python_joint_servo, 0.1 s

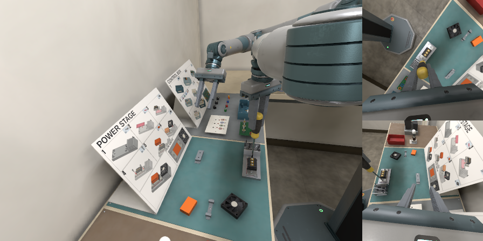R joints 54 62 -60 112 -94 55 -18, 612 -248 183, 32 56 -77, 87 -50 0, 48. L joints 91 8 -98 113 -93 82 -138, 445 -67 182, 0 0 -100, 90 44 0, 29. Torso joints 836. Camera 679 486 556, 5 -86 -51, -99 1 -10
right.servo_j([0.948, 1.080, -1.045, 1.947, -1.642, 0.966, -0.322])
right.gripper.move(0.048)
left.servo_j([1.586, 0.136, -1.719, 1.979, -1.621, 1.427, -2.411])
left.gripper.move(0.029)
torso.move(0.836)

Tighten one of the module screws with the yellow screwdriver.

left.servo_j([1.584, 0.136, -1.721, 1.978, -1.622, 1.426, -2.417])
left.gripper.move(0.018)
